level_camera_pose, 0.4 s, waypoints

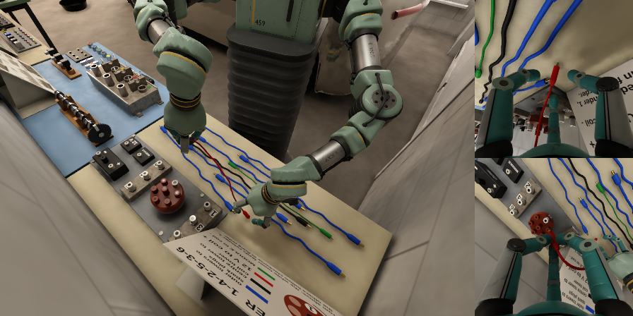R -127 439 375, -18 98 9, 89 20 -40, 7, tips 0 -12 145, 10 6 145, -10 5 145. L 50 657 285, -31 94 10, 50 26 -82, 51, tips 0 34 147, 29 -17 147, -29 -17 147. Base. Camera 1535, 1 80 60, 100 -2 0
R468610344482598509589520460007t500500500i500500500m500500500 L512664321469594510550526418051t500500500i500500500m500500500 B500500500

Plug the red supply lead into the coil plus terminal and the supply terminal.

R468609344482598509589520460004t500516491i478488484m523491485 L514661322500600496582498443052i501500500
